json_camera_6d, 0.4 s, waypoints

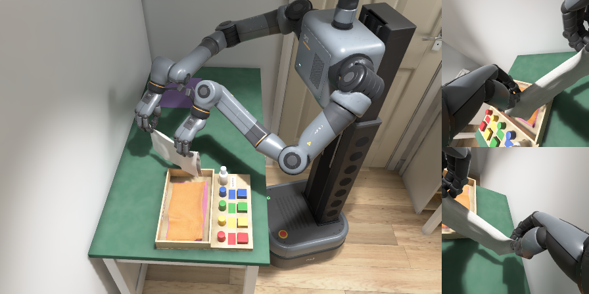R -254 -75 1275, 1 70 72, -64 55 -53, 0, tips 18 46 120, 25 60 124, 6 61 124, -13 56 121. L -120 8 1193, 0 70 71, 65 -54 53, 0, tips 17 -46 120, 25 -58 125, 6 -56 124, -13 -52 121. Base. Camera 1051, 0 -69 -72
{"right": {"position": [-0.254, -0.075, 1.275], "rotation": [0.766, 0.459, -0.451, -0.643, 0.553, -0.530], "gripper": 0.000, "thumb": [0.018, 0.046, 0.120], "index": [0.025, 0.060, 0.124], "middle": [0.006, 0.061, 0.124], "ring": [-0.013, 0.056, 0.121]}, "left": {"position": [-0.120, 0.008, 1.193], "rotation": [-0.760, -0.460, 0.459, 0.650, -0.540, 0.535], "gripper": 0.000, "thumb": [0.017, -0.046, 0.120], "index": [0.025, -0.058, 0.125], "middle": [0.006, -0.056, 0.124], "ring": [-0.013, -0.052, 0.121]}, "base": [0.000, 0.000, 0.000]}

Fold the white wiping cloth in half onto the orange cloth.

{"right": {"position": [-0.253, -0.077, 1.276], "rotation": [0.766, 0.459, -0.450, -0.643, 0.551, -0.532], "gripper": 0.000, "thumb": [0.021, 0.068, 0.108], "index": [0.024, 0.044, 0.118], "middle": [0.006, 0.051, 0.120], "ring": [-0.013, 0.056, 0.121]}, "left": {"position": [-0.120, 0.007, 1.194], "rotation": [-0.761, -0.459, 0.459, 0.649, -0.539, 0.537], "gripper": 0.000, "thumb": [0.021, -0.070, 0.107], "index": [0.023, -0.039, 0.116], "middle": [0.006, -0.047, 0.120], "ring": [-0.013, -0.051, 0.121]}, "base": [0.025, 0.002, 0.126]}
